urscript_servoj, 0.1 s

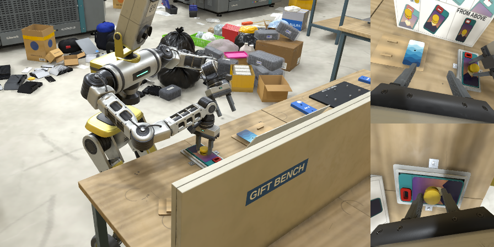R joints 67 11 -70 87 -114 103 158, 443 -3 44, 0 0 -100, -100 -1 0, 45. L joints 46 63 -44 136 -127 78 44, 433 199 137, 61 -20 -77, -31 -95 0, 77. Torso joints 373. Base. Camera 1083 -1151 929, -47 73 -50, 83 55 2
servoj([1.1653, 0.1894, -1.2186, 1.5109, -1.9947, 1.7990, 2.7627]) # right
rq_move(151) # right
servoj([0.8070, 1.0949, -0.7599, 2.3700, -2.2130, 1.3677, 0.7724]) # left
rq_move(77) # left
set_torso([0.373])
set_base([0.000, 0.000, 0.0000])

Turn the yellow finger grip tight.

servoj([1.2045, 0.2026, -1.2707, 1.5118, -1.9493, 1.7600, 2.3238]) # right
set_base([0.000, 0.000, 0.0002])
